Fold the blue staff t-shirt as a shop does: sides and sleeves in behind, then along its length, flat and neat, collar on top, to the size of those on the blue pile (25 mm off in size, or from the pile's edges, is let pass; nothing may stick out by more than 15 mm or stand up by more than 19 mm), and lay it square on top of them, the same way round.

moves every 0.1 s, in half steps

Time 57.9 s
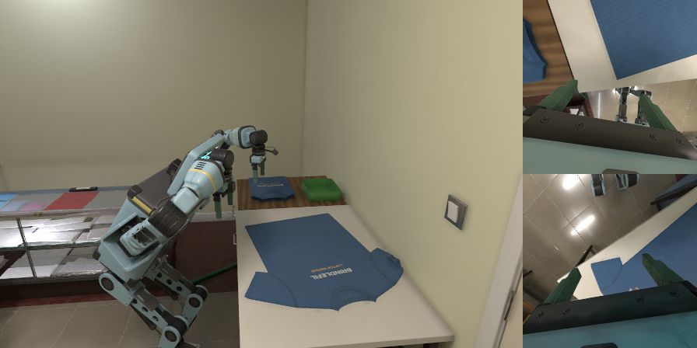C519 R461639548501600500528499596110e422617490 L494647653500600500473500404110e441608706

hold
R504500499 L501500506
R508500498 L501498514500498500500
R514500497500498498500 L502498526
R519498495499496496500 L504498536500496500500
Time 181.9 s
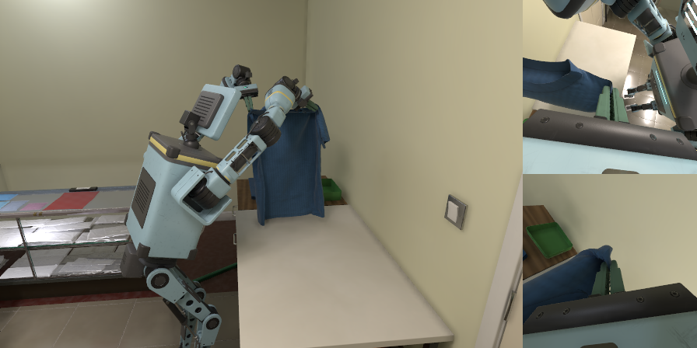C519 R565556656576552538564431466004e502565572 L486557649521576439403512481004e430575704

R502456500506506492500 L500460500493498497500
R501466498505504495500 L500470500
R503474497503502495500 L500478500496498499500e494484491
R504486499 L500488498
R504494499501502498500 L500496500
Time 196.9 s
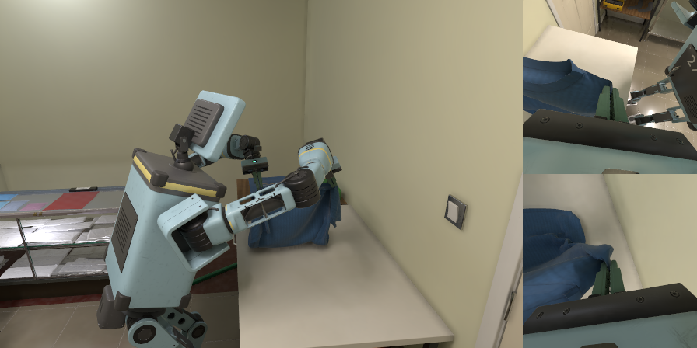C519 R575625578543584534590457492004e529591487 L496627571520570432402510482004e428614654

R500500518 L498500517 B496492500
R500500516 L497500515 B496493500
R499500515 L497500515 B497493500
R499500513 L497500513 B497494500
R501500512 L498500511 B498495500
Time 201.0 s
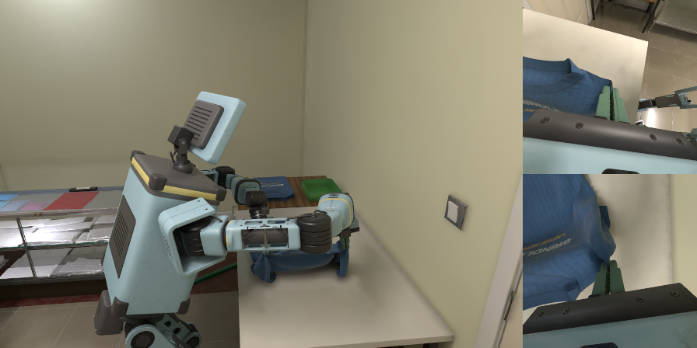C519 R580674530521597515597478506004e534612454 L501676522516575436402508484004e453634625

R507556441491500506500e496514474 L504558439
R505556441491500506500 L504558439502500500500
R505556443493500504500 L504558439502498500500
R506560439493500504500 L504558439504498501500
R507558441493500506500 L506558439
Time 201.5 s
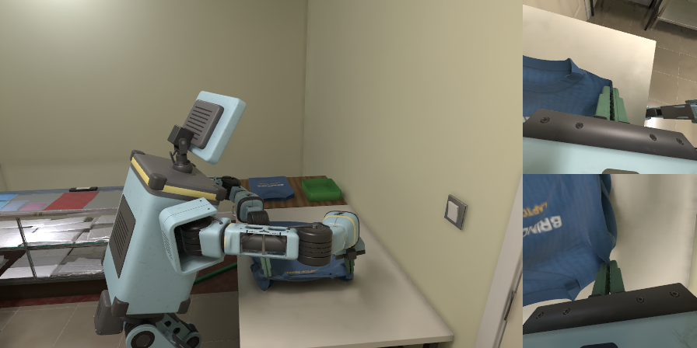C519 R582688516517598509598483507004e533617447 L502690508516576438402508484004e460642610

R507554443493498506500 L506556439502500500500
R506550447493498506500 L503552444502500500500
R505544452495500503500 L503544452
R505538460495500503500 L503538458e508514457
R505532468 L502532465502500500500e507510461
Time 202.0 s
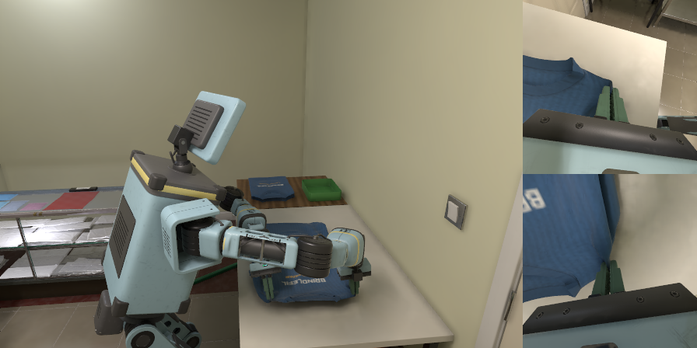C519 R583703501511599503599488509004e532622442 L504704493516578439402508484004e463649596

R503522477496500501500 L502524473
R502516481 L500516482
L498508490
R501502498
L500500498
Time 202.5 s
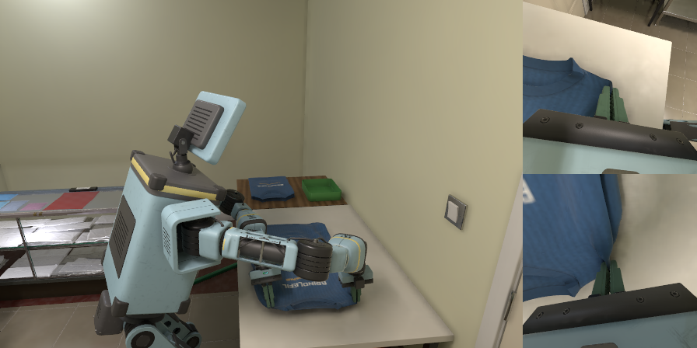C519 R584706497511599501599489509004e532624441 L504708489517578440402509485004e463651592

hold
R500500500
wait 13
R500500500500500502514 L500500500500500502515
R500498500 L500498500
R500496500500500500515 L500496500500500500517
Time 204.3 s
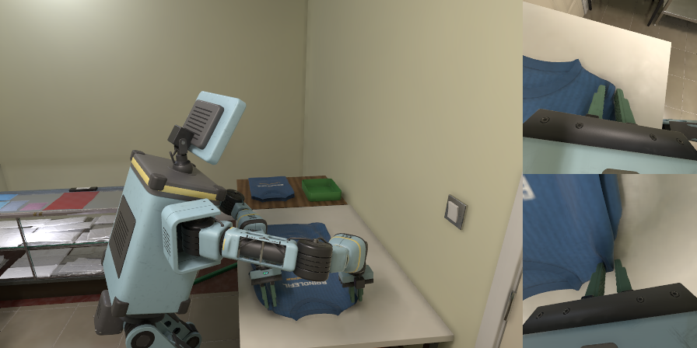C519 R584706497510599501599490509025e532624441 L504708489516578440402508485025e464651591

R500494500 L500494500
R500494500500500500504 L500492500500500500504
R500488500 L500488500
R500482500 L500484502
R500482500 L499480504
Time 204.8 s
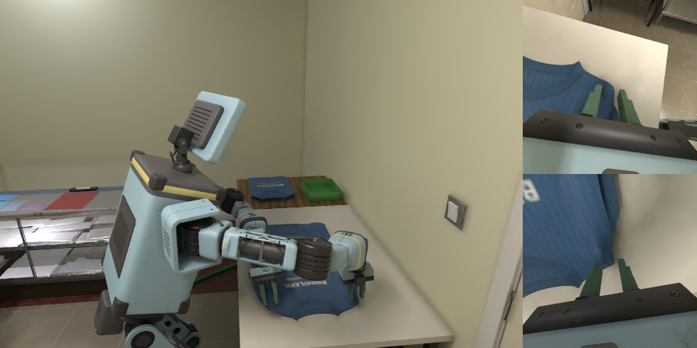C519 R584703497510599501599489509030e532623441 L504705489516578440402508485030e464649592

R498486500 L497476507502500501500
R498484500500498500500 L496472511505498503500
R498480500498498500503 L495466515505498505503
R498474500499498502500 L494458518507500504500
R496470501500496502500 L493454524507500504500
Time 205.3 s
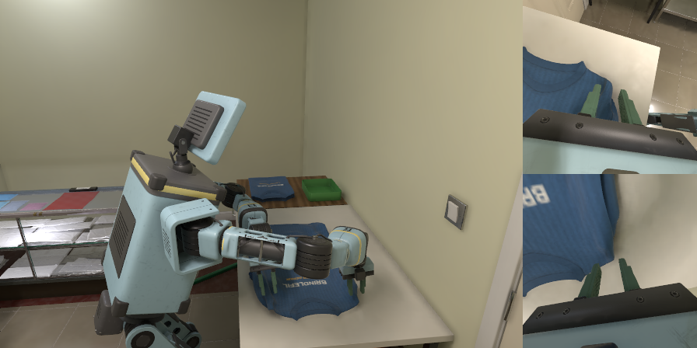C519 R583697497510600501599490511033e531621440 L503695493514582444401506484033e465643595

R496464499e498478492 L491456531510500506500e507458521
R493462497500496500500 L486458538510498508500e505456523
R491466498499496502500 L484462547512496507500
R489472498499496502500 L480468556512494507503
R488476501499494502503 L478470565510494508500
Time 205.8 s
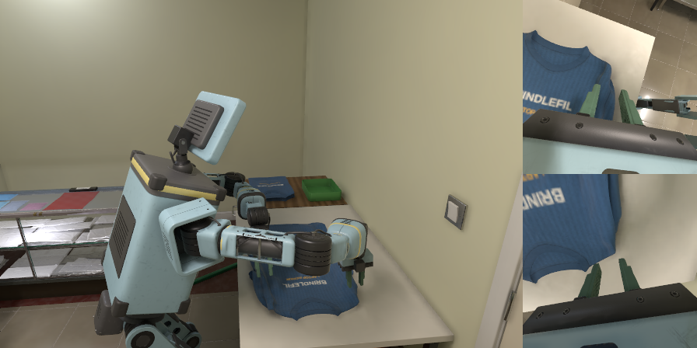C519 R581688497509600501599491515034e531616437 L499685506511588453402501481036e466633602

R485480499499492502500 L476470571510494508500
R484482500500492502500 L475474576512494507500
R484484500500494502500 L471474577512492507500e478462555
R481486498499494502500 L470478581512492507500
R479486499499492502500 L469480585512494507503
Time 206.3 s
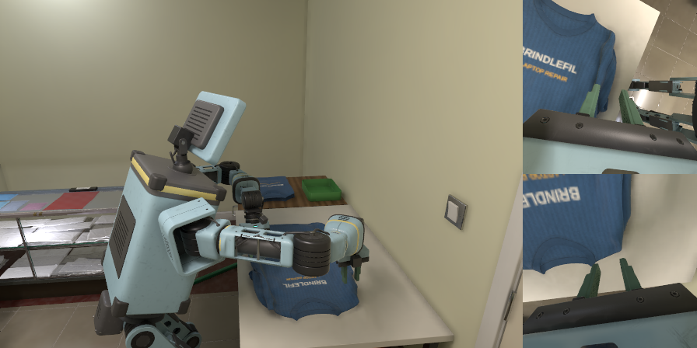C519 R576684496507600501597493521036e529614435 L491678527507593463404497474036e460624618

R477486499500492502500 L467484586512494507500
R475488500500492502503 L467486588512494507500
R471488499499492502500 L467490586512494507500e456474556
R469488499499492502500 L467492586512494507500e451474555
R467488500500492502500 L467496586512494505500e448480551
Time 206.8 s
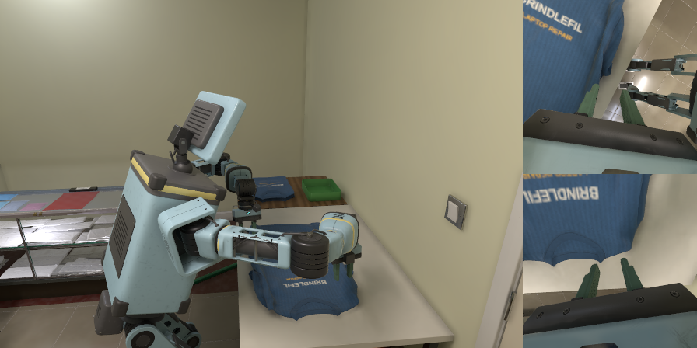C519 R570681496505600501596495528039e528613431 L483675548504596472405495468039e448618633

R467490500500492502500 L466500584510494506503
R465490498499492502500 L468500582510494506500
R463490499499494502500 L468500582511494504500
R461492499500494502500 L468502582511494502500
R458492497500492502503 L468502583509494502500e432488541
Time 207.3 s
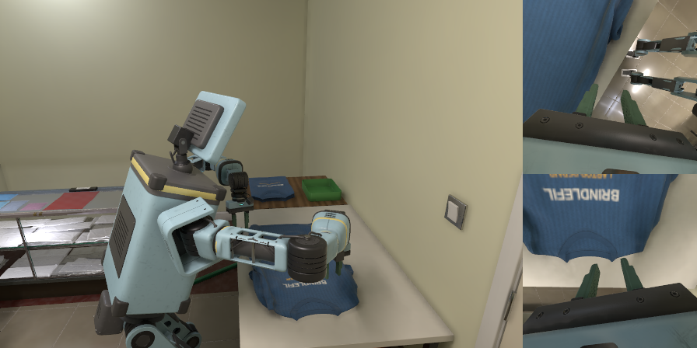C519 R560678496504600501594496535039e526612427 L474675570502598481408494462042e432616646

R456492498499492502500 L468500583509494502500
R454492498499492502500 L466500584509494502500
R452492499500492502500 L466502584509494502500
R451494499500492502500 L464504584511494502500
R451496499499492502500 L464504584511494502500
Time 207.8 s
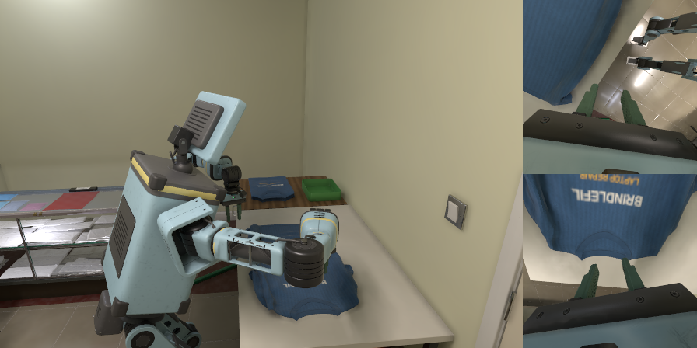C519 R546676495502600501591498542042e523612422 L463675595501599490410496456042e411615655

R448496498499492502500e493494489 L464504584509494502500e420494517
R448498498499494502500e494492491 L468504582509494502500
R451498499500494502500 L468504575509494502500
R456498498500494502500 L470504567509496502500
R462498497500494502503 L474504557506496501503
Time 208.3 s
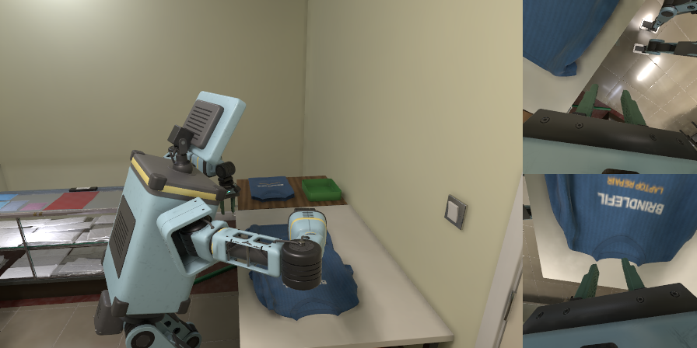C519 R533675495501600500588499548042e521611419 L455676615500600497412498452042e391615658

R467500498499496502500 L481504550504496501500
R471500501499496502500 L483504543504496501500
R478500501 L485504532504498501500
R484500500 L489502523
L495500514
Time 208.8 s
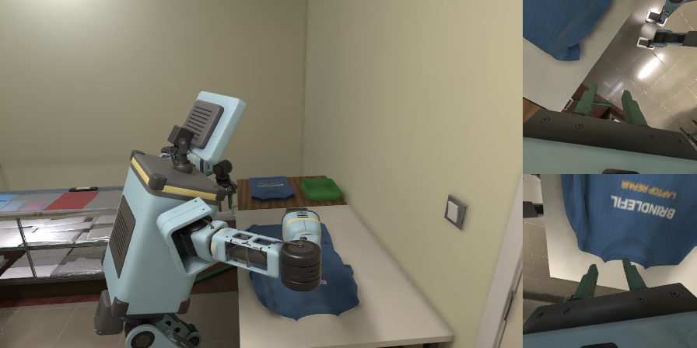C519 R527675495500600500587500550045e521612419 L451677624500600499413499450045e382616658

R498500500 L499500504
hold
R500500500
hold
B501503496
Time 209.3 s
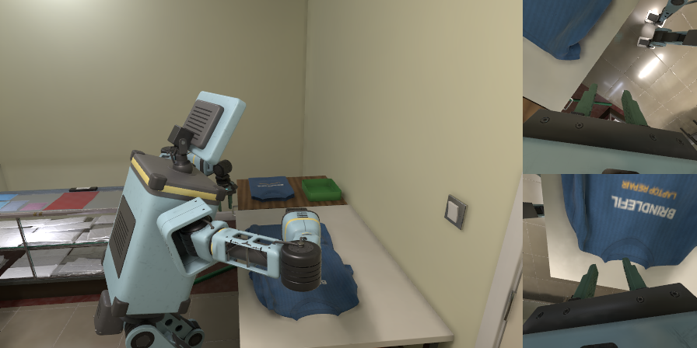C519 R527675495500600500587500550045e521612419 L451677624500600499413499450045e381616657

B503508489
B505514482
B507519475
B509524468
B511528463
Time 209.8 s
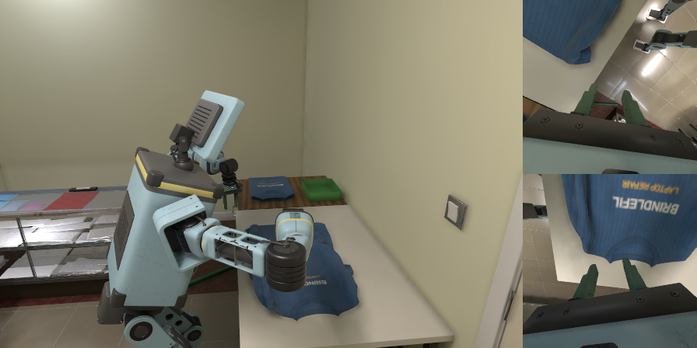C519 R523675494500600500591500542045e512612419 L459677630500600499409499458045e391616668

B512532459
B513534455
B514535453
B514535452
B514535453
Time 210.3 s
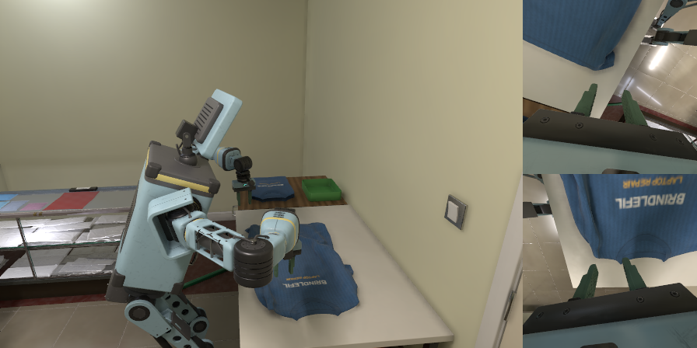C519 R516675495500600500597500526045e493612422 L476677640499600499403499474045e415616688

B513534455
B512532458
B511528463
B510524468
B508519474
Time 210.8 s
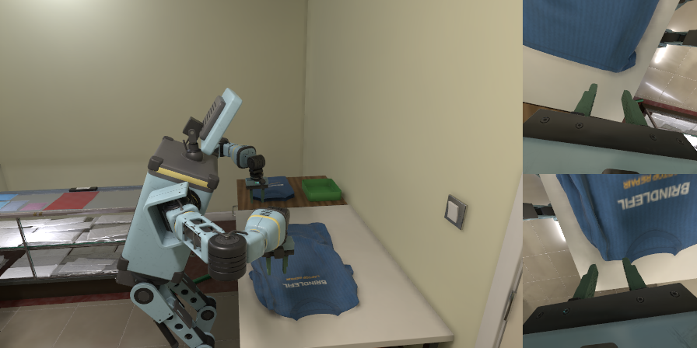C519 R511675497500600500599500513045e476612428 L490677645499600499401499487045e439616702

B505514481
B503509488
hold
hold
B500500500
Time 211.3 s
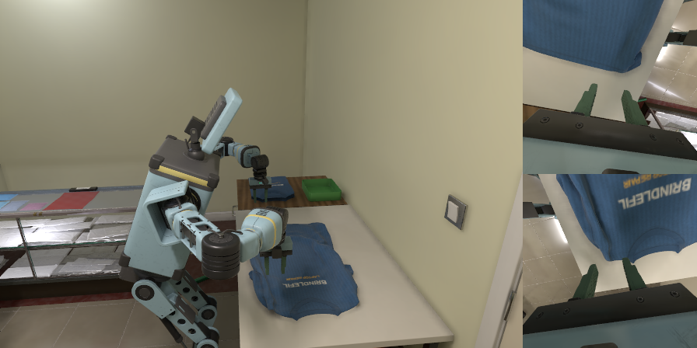C519 R509675497500600500600500509045e472612430 L495677646499600500400499491045e446616705

R500506498 L500506498
R501514496500500500497 L500514498
R503522493500500500497 L497524497
R502528489 L496530493
R503538485 L495538489
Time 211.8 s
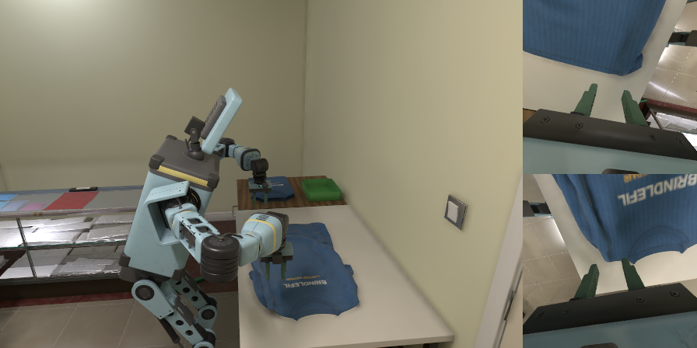C519 R510681495500600500600500509042e471613430 L494682645499600500400499491045e447618705

R502544483 L495544489
R504546483 L495550489
R504546483500498500497 L497550488
R504548483 L497548488
R502546483 L495548489502498500500
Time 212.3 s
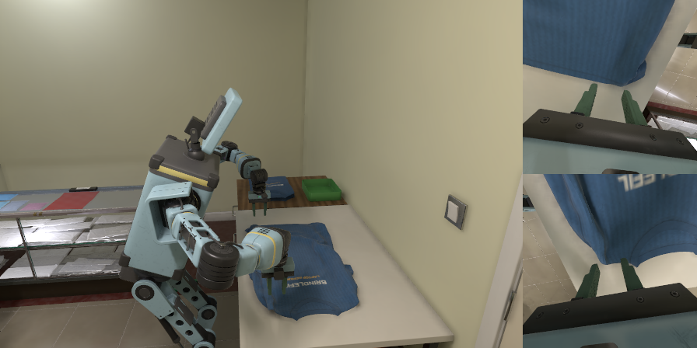C519 R511694490499600500600501510039e470618429 L493696642499600500400499491045e450623704

R503540485 L496542491
R503532487 L496532493500500498500
R502524491 L497524495e505504497
R501516494e500500500 L497518495
R501508498e500496498
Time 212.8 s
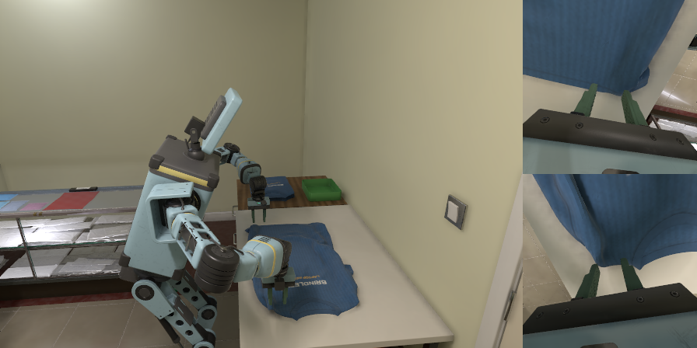C519 R511700487500600500600500510039e469620428 L492703640500600500400500491045e452625702

R502502500e500496498 L500502500
hold
L500500500
hold
R500504500 L500504500
R500508500 L500506500
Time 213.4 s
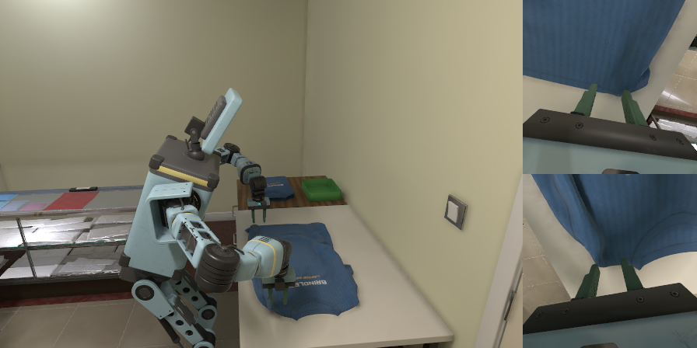C519 R511701487500600500600500510039e470620428 L492703640500600500400500491045e453626702

R500512500 L500510500
R500516502 L500514500
R499518502502500500500 L500518500
R498520500 L502520500
R500522498 L502520500500498500500
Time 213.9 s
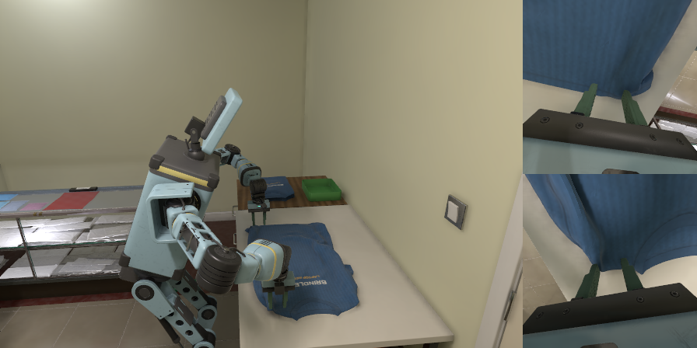C519 R511705487500600500600500510039e470621429 L492707640500600500400500491045e453627702

R500522500 L500520500
R500520500 L500518500
R500518500 L500516500
R500514500500500498500 L500512500
R500510500 L500508500
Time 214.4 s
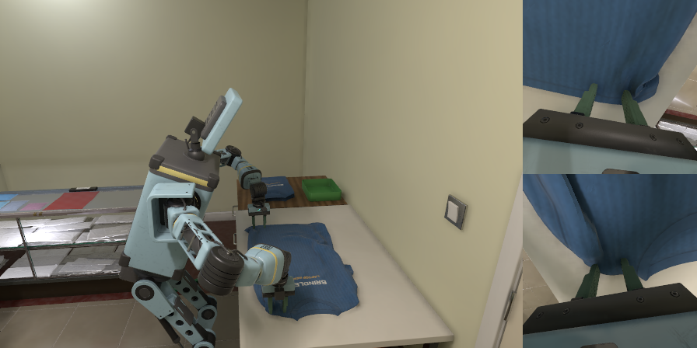C519 R511710487500600500600500510039e472623430 L492712640500600500401500490045e454629701

L500504500500500500497
hold
hold
hold
hold
R498502500500500500496 L498504500500500500495
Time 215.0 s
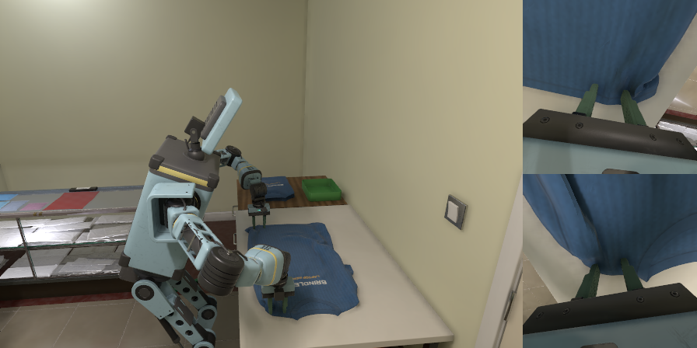C519 R511711487501600500600499510039e472623430 L492712640500600500401500490037e454630701

R496502501500500500490 L496504501500500500490
R496504499 L496504501
R496504499 L496504501500500500497
R494504499 L494504501
R494504499500500502496 L494504501502500500497
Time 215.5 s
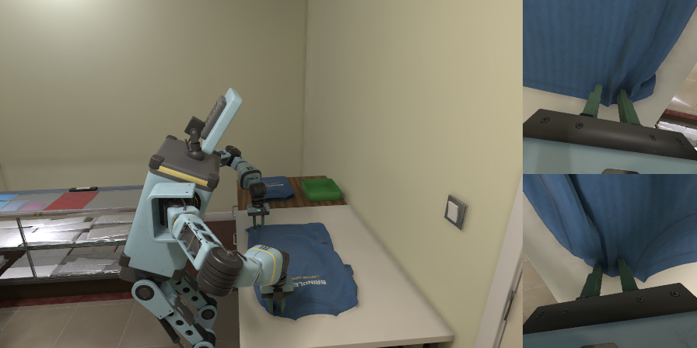C519 R510711488501600500600499510025e471623429 L491712640499600500401499490026e454630701

R493504497 L494504499
R495504497500500502496 L494504499500500500496
R494504499 L494504499
R494504499498500500497 L494504501500500500497
R494504499 L494504501
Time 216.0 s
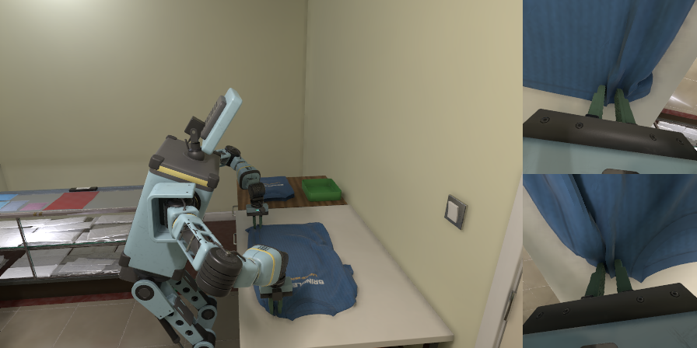C519 R510711487501600500600499510019e471623429 L490712640500600500401500490019e453630702

R494504499500500502496 L494504499500500500495
R494504499500500502500 L494504499
R493504497500500500493 L494504499500500500493
R491504498500500500493 L492504500500500500493
R491504498500500502495 L492504500
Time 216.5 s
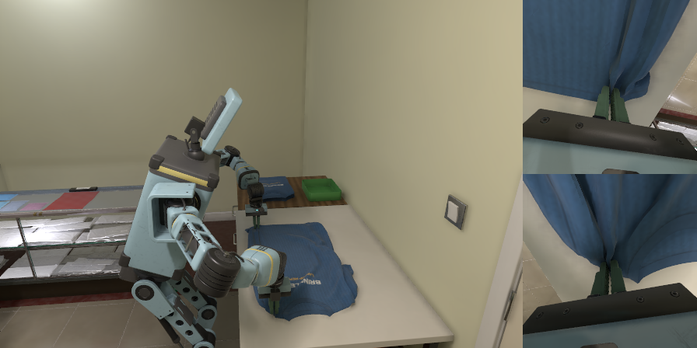C519 R508711487501600501600499510004e469624429 L489712639500600500401500490006e452630702

R492504500
R494504499 L494504501
hold
hold
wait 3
R498496499 L500498502
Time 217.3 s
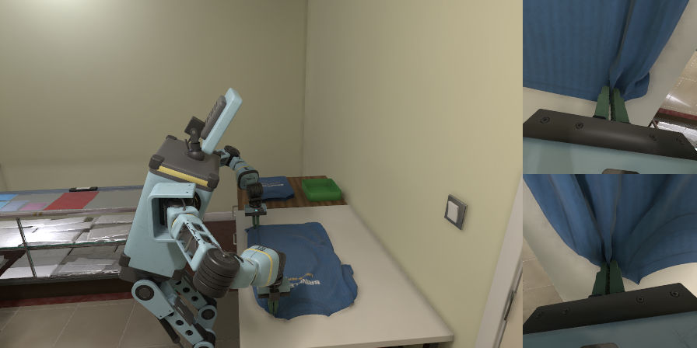C519 R507711487500600501599499510004e469624428 L488712639500600500401500490006e452630702

R497488497 L500490502
R501480498 L505480503
R501474498 L507474503
R503470497 L509472502
R503468497 L509470504
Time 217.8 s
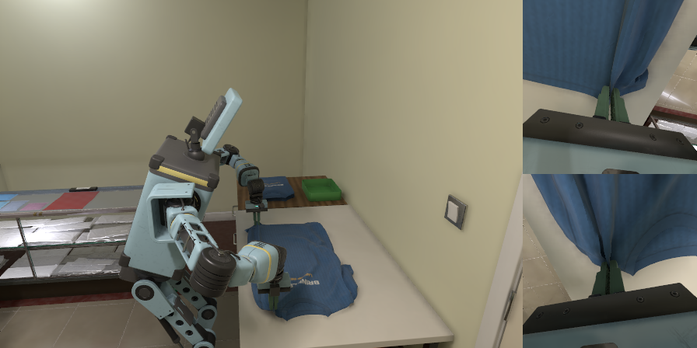C519 R508704487500600501600500510004e467622427 L490706640500600500401500490006e451628703

R508466498500500498500e495484497 L513466503501500498500e500480502
R510464500499500496500 L515464505
R515460501499500496500 L519462504501500496500
R518458500499500496500 L521460503
R525456502501500496500 L525454502501500496500
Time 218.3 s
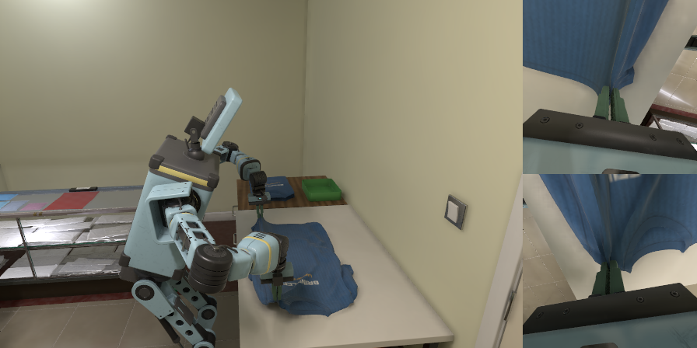C519 R511695486503600501599497510004e466619426 L494697641503600500401503490006e451623703

R530454503501500494500 L529452501501500494500
R531450503501500494500 L533452502501500494500
R536446504501500494500 L536448504501500494500
R536446504501502494500 L538446503501500494500
R538444503500500492500 L540442503501500494500
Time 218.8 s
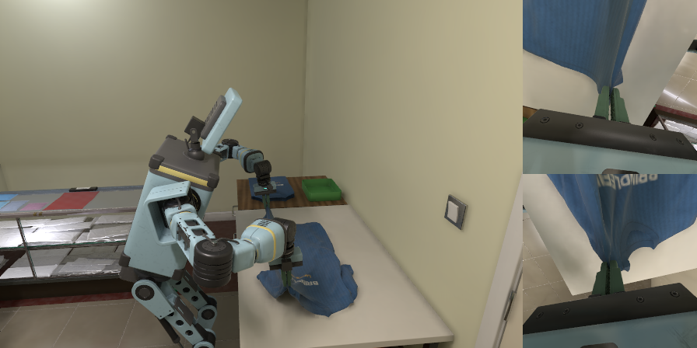C519 R520679488509600501599490510004e467615427 L504681642509600501401509490006e453619703

R540440503500500490500e510476508 L542440503500500492500e511472495
R542436503500500490500 L544438504502500489500
R544436504500500490500 L544438504502500489500
R544438504502500489500 L544436504502500489500
R546438504502500489500 L544438504502500489500
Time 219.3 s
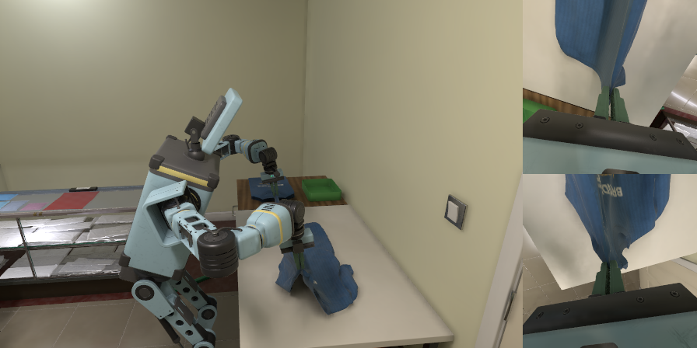C519 R530664489518598502598482510004e470610429 L515666643517599502402517490006e456612701

R546438504502500489500 L546438505502500489500
R544440504500502490500 L546440504500500490500
R546440505501502487500 L546440504500500490500
R546440504502500489500e516474515 L546440505502500489500e514472489
R546440504500500490500 L546440505502500489500
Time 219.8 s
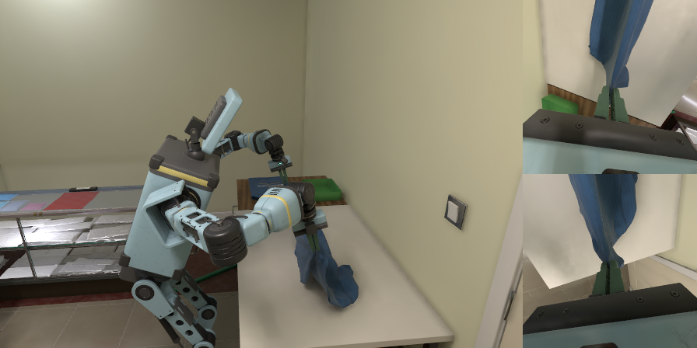C519 R544646490528596503596472509004e475604433 L529648644527596503404528490006e460607698

R548442503499500488500 L546440505502500489500
R546444505501500487500 L546444504502500489500
R546442505501500487500 L546442504501500487500
R548442503501500485500 L546442505501500487500
R548442503501500485500 L548442505501500485500
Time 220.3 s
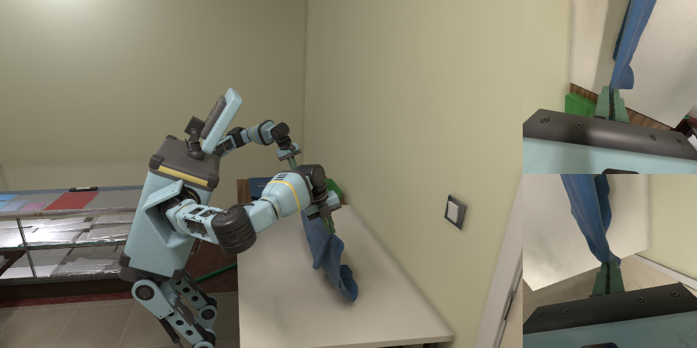C519 R557630491538592504592462509004e480599438 L542632646537593504408537491006e465601694

R548442505501500485500 L548442505501500485500
R548444505501500485500e516476523 L546444504501500487500e516472482
R548444505501500485500e516476523 L546444505501500487500
R548444503503500487500e516480523 L548444505503500485500
R548446503501500487500e516480525 L548444505503500485500
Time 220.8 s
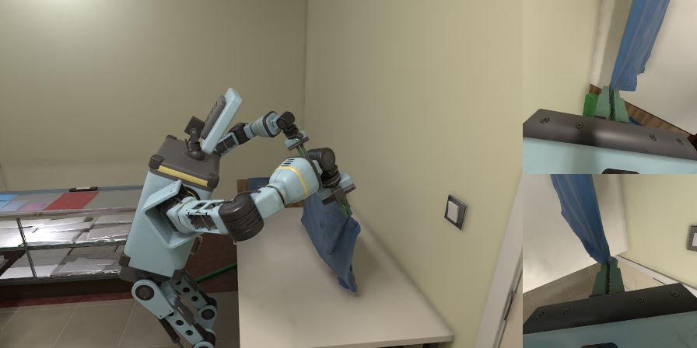C519 R569615492548587505587451508004e485593444 L555617647549587505413549492006e469595688

R550446505501500485500 L548446503501500487500
R551444507501500485500 L548444503501500487500
R550444505501500485500 L550444505501500485500
R548446503501500485500 L550446505501500485500
R548448503501500485500 L548448505501498487500
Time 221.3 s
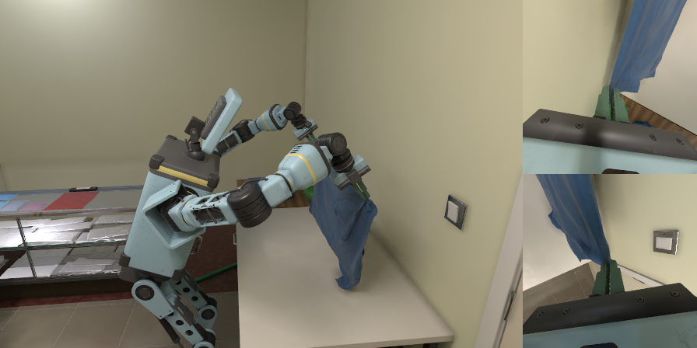C519 R583601494559581506580441508004e490588453 L568602648558581506419559492006e475590681

R548448505501502487500 L546450505501498487500
R546452505501502487500 L544454504501500487500
R542456504501500487500 L544456504502500489500
R540458503502500489500 L540460505502500489500
R537460501502500489500 L538462503502500489500
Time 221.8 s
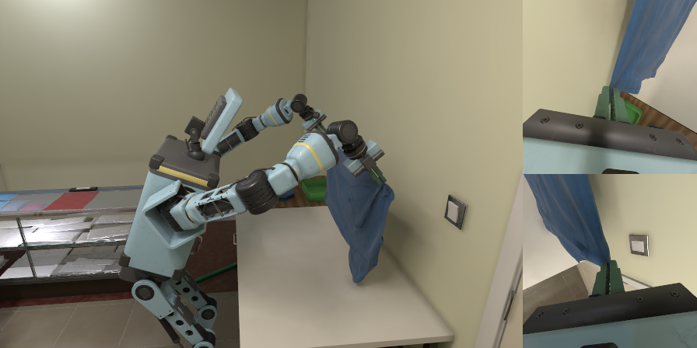C519 R594588495566575507574434507004e495584463 L580590649566575507426566493006e480586672

R536464504500500490500 L534466504502500491500
R532466505500500492500 L533466502500500492500
R530470503500500492500 L531470503500500492500
R527472502500500492500 L527474502500500492500
R525476500500500492500 L525476500501500494500
